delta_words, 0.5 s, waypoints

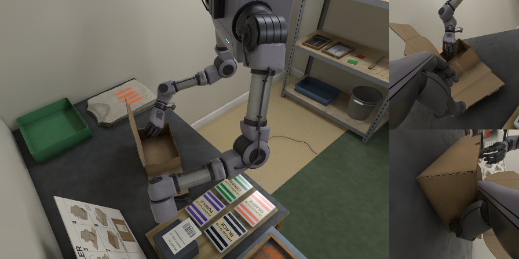R -280 952 936, -64 74 -19, 25 -3 -97, 3, tips 10 39 122, 21 57 123, 5 58 125, -12 59 121, -31 60 109. L -162 892 567, -8 95 30, 24 31 -92, 41, tips 15 -19 124, 23 -75 125, 5 -74 125, -13 -74 122, -34 -75 110. Base. Camera 978, -4 70 71, 100 6 0

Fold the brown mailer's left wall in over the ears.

R down 4 away 1 tipaway 0 close 3t509531484i499487494m500489495r500495498l500498499 L right 15 down 45 away 10 tipaway 0 open 1t500500500i500500500m500500500r500500500l500500500 B500500500
